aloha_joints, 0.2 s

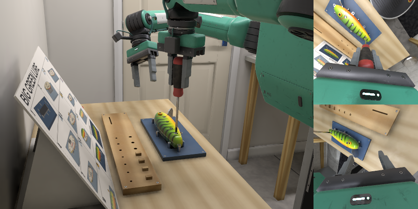R joints 102 66 -97 116 -64 68 -164, 514 -240 111, 0 50 -86, 50 -75 -44, 70. L joints 112 24 -93 108 110 -89 -62, 489 20 180, 0 0 -100, -56 83 0, 29. Torso joints 570. Base. Camera 747 725 387, -26 -90 -34, -96 27 3
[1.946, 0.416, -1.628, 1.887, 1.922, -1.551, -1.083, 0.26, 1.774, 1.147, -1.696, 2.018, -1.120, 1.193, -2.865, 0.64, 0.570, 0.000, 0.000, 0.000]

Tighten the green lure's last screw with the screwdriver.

[1.994, 0.414, -1.683, 1.888, 1.954, -1.506, -0.577, 0.17, 1.773, 1.148, -1.697, 2.019, -1.122, 1.191, -2.865, 0.64, 0.571, 0.000, 0.000, 0.000]
